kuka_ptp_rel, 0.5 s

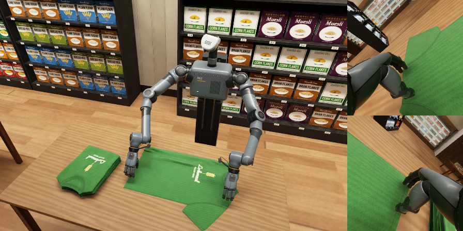R joints 49 50 -65 61 56 -34 33, 727 -359 48, 1 0 -100, 100 -1 1, 60, tips 17 8 124, 27 85 125, 6 85 125, -16 85 121. L joints 46 37 -37 50 -133 44 -166, 727 236 49, 1 0 -100, -100 1 -1, 60, tips 17 -8 124, 27 -85 124, 6 -85 124, -16 -85 121. Torso joints 717. Base. Camera 1628 168 1253, -77 -22 -60, -28 96 0

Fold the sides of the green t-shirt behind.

R: PTP_REL {A1 -0.48, A2 -2.98, A3 -0.58, A4 -4.55, A5 0.32, A6 2.41, A7 -1.49}
R: GRIP(60.1)
L: PTP_REL {A1 1.07, A2 -1.33, A3 -3.72, A4 -4.78, A5 2.58, A6 -4.16, A7 -0.79}
L: GRIP(60.0)
